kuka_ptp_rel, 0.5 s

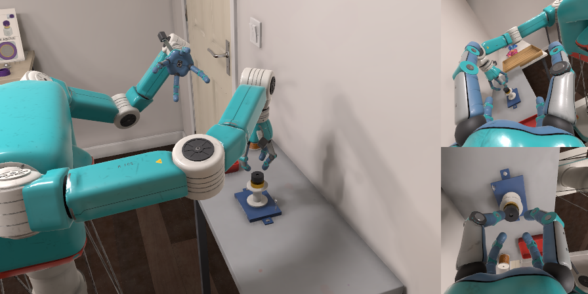R joints 90 27 -60 61 -94 102 109, 559 -94 141, -2 2 -100, -53 85 3, 45, tips 0 -29 123, 29 0 123, 0 29 123, -29 0 123. L joints 48 31 4 97 -61 87 -111, 441 149 309, -17 -98 -7, -95 14 30, 126, tips 0 73 123, 73 0 123, 0 -73 123, -73 0 123. Torso joints 411. Base. Camera 211 -918 711, 26 82 -51, 95 -32 -4

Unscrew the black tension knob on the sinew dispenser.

R: PTP_REL {A1 -1.19, A2 -0.13, A3 -0.21, A4 -1.05, A5 -0.70, A6 -1.05, A7 18.94}
R: GRIP(45.6)
